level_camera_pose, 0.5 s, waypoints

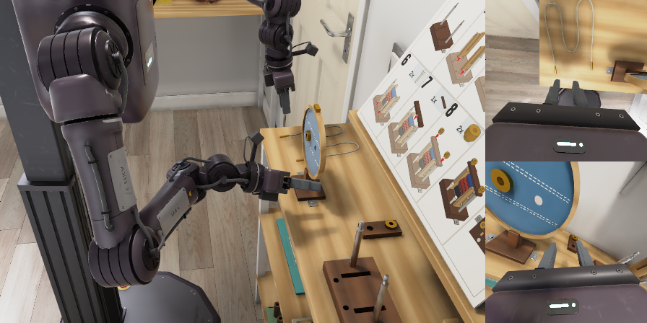R 160 707 850, 96 26 12, 25 -55 -80, 39. L 122 683 1155, 17 99 2, 13 0 -99, 24. Base. Camera 809, 1 60 80, 100 -1 0
R540677463596526512525445420039 L531671539517599502513500401024 B500500500

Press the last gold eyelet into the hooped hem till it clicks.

R560683449576566499521474406039
